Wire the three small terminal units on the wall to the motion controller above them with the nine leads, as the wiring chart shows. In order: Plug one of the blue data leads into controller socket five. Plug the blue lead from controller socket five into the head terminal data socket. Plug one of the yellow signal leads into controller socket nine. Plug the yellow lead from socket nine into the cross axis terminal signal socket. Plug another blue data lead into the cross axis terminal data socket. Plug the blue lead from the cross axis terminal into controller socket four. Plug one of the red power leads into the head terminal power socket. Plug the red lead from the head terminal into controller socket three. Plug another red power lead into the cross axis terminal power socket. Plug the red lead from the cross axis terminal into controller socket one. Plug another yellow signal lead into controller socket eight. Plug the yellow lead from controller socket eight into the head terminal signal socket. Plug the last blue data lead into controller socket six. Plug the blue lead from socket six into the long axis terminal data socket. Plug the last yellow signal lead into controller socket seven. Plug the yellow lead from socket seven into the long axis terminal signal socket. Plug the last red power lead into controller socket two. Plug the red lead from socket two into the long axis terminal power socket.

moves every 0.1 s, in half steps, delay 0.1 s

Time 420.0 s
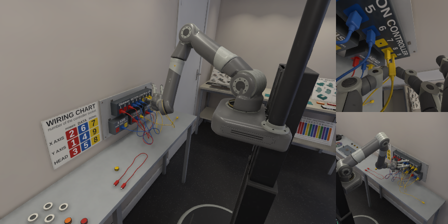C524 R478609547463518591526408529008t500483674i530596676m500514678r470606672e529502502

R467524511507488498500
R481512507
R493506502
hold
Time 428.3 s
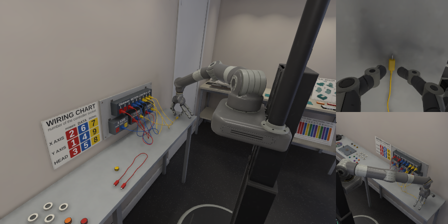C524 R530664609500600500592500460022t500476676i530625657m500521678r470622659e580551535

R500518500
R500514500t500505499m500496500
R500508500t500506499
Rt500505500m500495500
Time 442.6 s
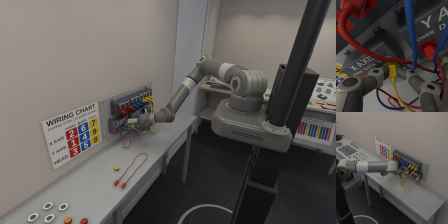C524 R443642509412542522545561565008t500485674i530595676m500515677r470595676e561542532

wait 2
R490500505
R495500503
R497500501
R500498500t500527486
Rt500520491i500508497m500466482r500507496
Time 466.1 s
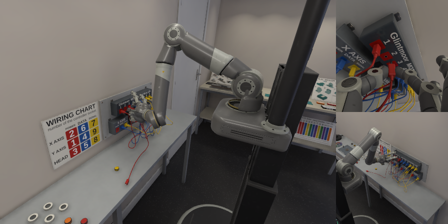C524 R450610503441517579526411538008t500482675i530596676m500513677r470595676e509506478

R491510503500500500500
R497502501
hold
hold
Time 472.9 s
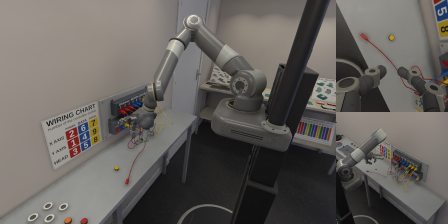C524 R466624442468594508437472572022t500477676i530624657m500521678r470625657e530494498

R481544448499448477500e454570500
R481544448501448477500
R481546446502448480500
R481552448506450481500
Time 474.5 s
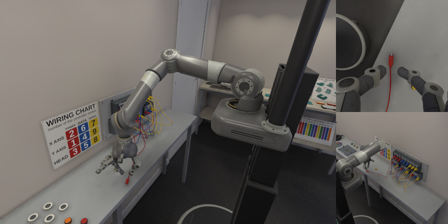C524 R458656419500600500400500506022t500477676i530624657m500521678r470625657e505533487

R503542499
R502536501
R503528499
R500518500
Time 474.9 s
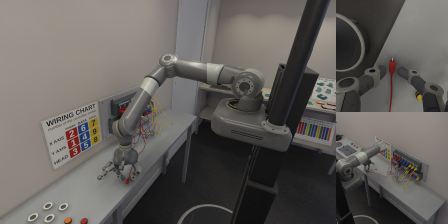C524 R459666419500600500400500506022t500477676i530624657m500521678r470625657e504539485

R500514500t500504500m500495500
Rt500505500
Rm500495500
Rt500505500m500495500
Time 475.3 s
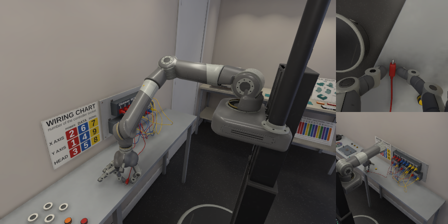C524 R459668419500600499400500506017t500478676i530624657m500518678r470625657e503540485

Rt500505500m500495500
Rm500495500
Rt500501499m500498499
Rt500503498i500498502m500494497r500497503
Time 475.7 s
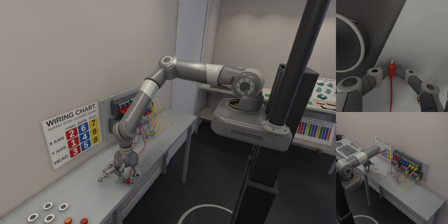C524 R459668418500600499400500506010t500481676i530624657m500515679r470625657e503540485

R499508502t500506497i500493506m500490495r500494505
Rt500507497m500489495r500493506
Rt500507498i500492506m500490496r500492506
Ri500492506r500492506
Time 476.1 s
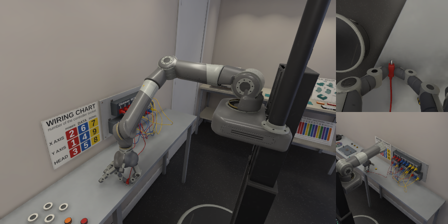C524 R459668418500600499400500506009t500481675i530621660m500513677r470621660e503541485

R497504501i500492506r500492506
R497494501i500492505r500492505
R499482502i500492505r500492505
R500462500i500492505r500492505e506476508
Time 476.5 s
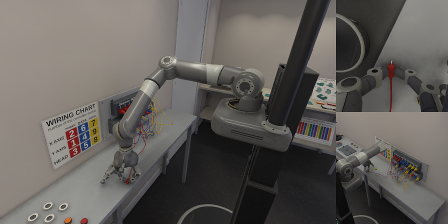C524 R459668419500600500400500506008t500482675i530611668m500513677r470611667e503540485

R499446502i500492505r500492505e509466511
R498430508499508502500i500492505r500492505e514450515
R497420516497518503500i500494503r500492504e523438522
R495412528496532507500e534428532
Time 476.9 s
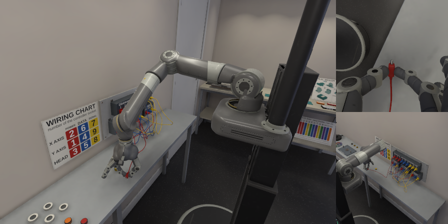C524 R458657419499600499400499508008t500482675i530601674m500513677r470601673e506532487

R493410537493546510500
R491410541492552512500i500498501r500498501
R491414543495550511500
R490418545496550513500
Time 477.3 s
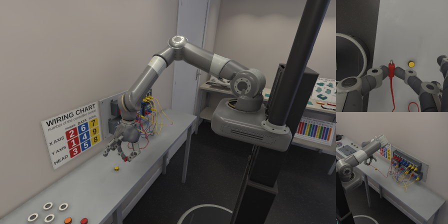C524 R457637427490599496409492540008t500482675i530597675m500513677r470596676e515514494

R491424548496550513500e554422508
R495430551498550514500e553428504
R493434555500550515500
R493440556500548515500
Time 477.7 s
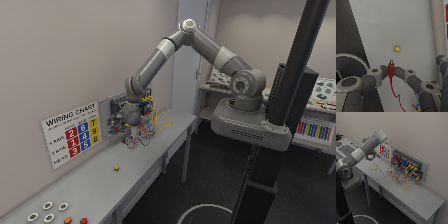C524 R455619438478598500432485572008t500482675i530596676m500513677r470595676e527496496

R492446558502548515500
R494448561503548516500
R494450561506548514500
R494452561508548515500e527452460
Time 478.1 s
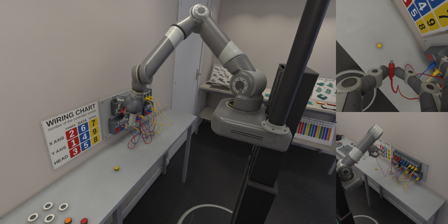C524 R453606451468594511466478592008t500482675i530596676m500513677r470595676e538480491

R492452560508548513500e521460460
R491452562511548512500e514464456
R490452560511548512500e505472458
R483454562513546510500e494484465
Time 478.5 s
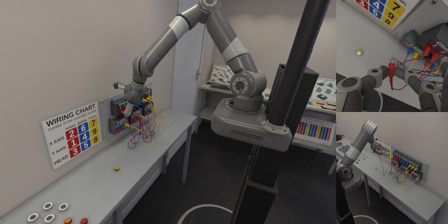C524 R452595466466589529505471596008t500482675i530596676m500513677r470595676e543471482

R472460564514542509500
R456476562511534505500
R445490556508524502500
R441502547506514502500
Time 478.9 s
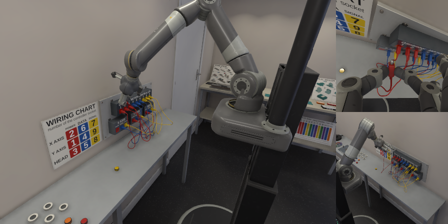C524 R446587480472584546537465586008t500482675i530596676m500513677r470595676e539470476

R443510537504506501500
R447512528502502501500
R453514523e470536516
R465510518e479528514
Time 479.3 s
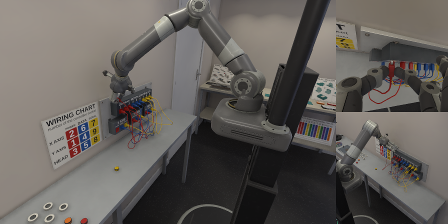C524 R433588489476583550543463582008t500482675i530596676m500513677r470595676e530478479

R477506512
R488502505
hold
hold
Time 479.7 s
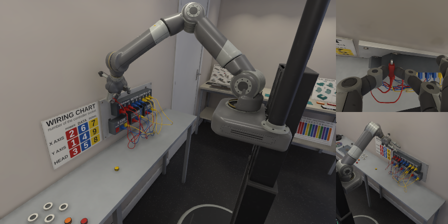C524 R428590492476583550543463582008t500482675i530596676m500513677r470595676e527483481

hold
hold
hold
hold
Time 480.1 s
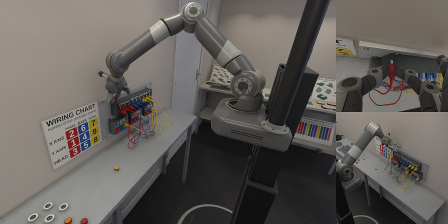C524 R428590492475583550543463582008t500482675i530596676m500513677r470595676e527483481

hold
hold
hold
hold
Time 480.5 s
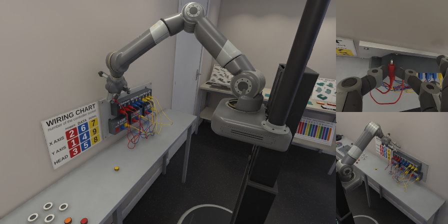C524 R428590492475583550543463582008t500482675i530596676m500513677r470595676e527483481

hold
hold
R501508504
R500516508t500506498i500499500m500491497
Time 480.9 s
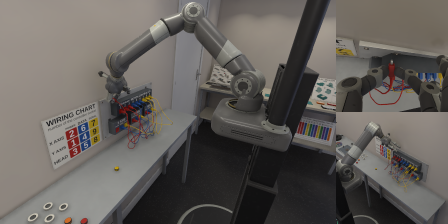C524 R428590492475583550543463582008t500482675i530596676m500513677r470595676e527483481

R500516508m500492497
R498510506t500505498
R498506506502498501500
R496504505m500492497
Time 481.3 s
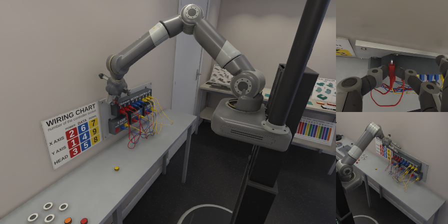C524 R427593494475583550543463582009t500482675i530595676m500514678r470595676e526484481

R497506503
R497506503
R496506505t500504499
R498508506499500502500
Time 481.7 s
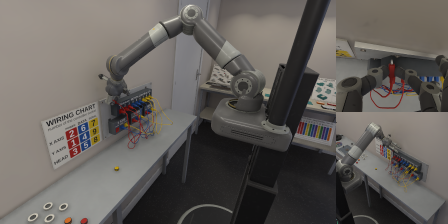C524 R427594495475582551542462582008t500482675i530595676m500514678r470595676e525485482

R501508504505496512500
R504504501511492520500
R506504500513488527500
R504506501515486532500e513486498
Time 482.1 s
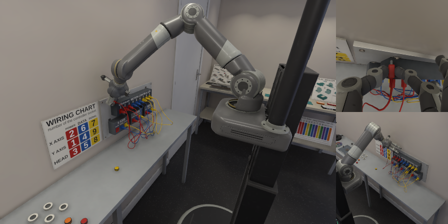C524 R427595495467578553543462582009t500482675i530595676m500514678r470595676e526483481

R506508502517486533500
R506508502516484534500
R504508501518484535500
R504508501518484535500e487534527
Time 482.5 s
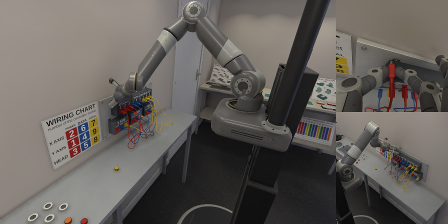C524 R427596496441557557543462582009t500482675i530595676m500514677r470595676e528481481

R501510503516484534500
R501510503515484534500
R502506501510490522500
hold
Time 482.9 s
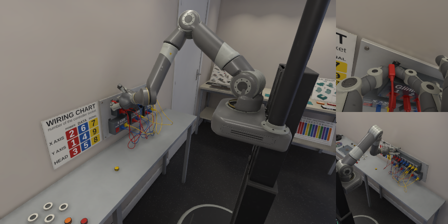C524 R427597496424535554542463583009t500482675i530595676m500514678r470595676e525489487

hold
hold
hold
hold
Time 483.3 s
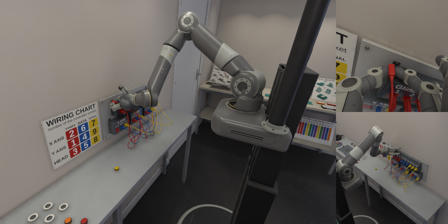C524 R427597496423533555542463582008t500482675i530595676m500513677r470595676e524491488

hold
hold
hold
hold
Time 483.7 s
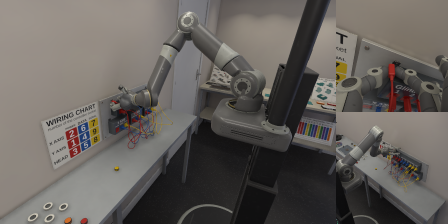C524 R427597496423533555542463582009t500482675i530595676m500513677r470595676e524491488

hold
R509494492t500508497i500503499m500489496r500502499
R518488483t500518492i500507497m500475488r500506497
R531486468501502498500t500527486i500506497m500461477
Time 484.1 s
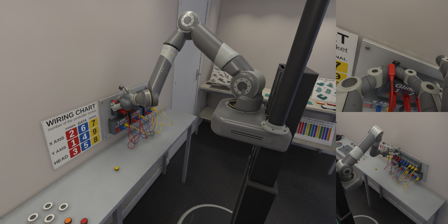C524 R428597495423533555542463582008t500482675i530595676m500513677r470595676e525491488

R542492452501504496500t500530484i500501499m500458473r500502499
R546512433502506492500i500497501m500457473r500498501
R548534421502510488500i500496502r500496502e460516460
R546554420502512486500t500528485i500496502r500496502e447534456
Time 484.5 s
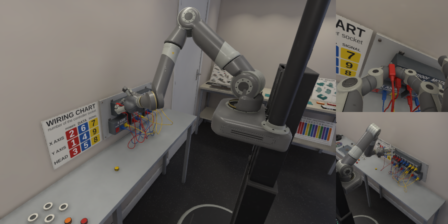C524 R438597482426536557543460581006t500484675i530598674m500513677r470599675e524487482

R544568426504510487500e438550451
R537584442502508492500e434570456
R527598460503504497500e435588465
R515606478e441600473
